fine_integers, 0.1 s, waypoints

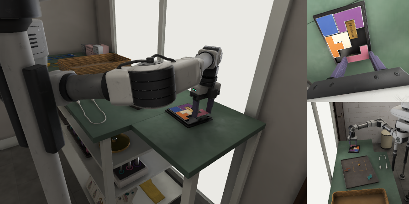R 572 -468 36, 0 0 -100, 73 -69 -1, 64. Base. Camera -143 -457 403, 87 23 -43, 27 -96 3
57176,-46808,3577,-28806,-12428,50,6435,0,0,0

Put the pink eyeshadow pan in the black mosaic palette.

57127,-46771,3025,-28817,-12430,48,5853,-23,-67,-6
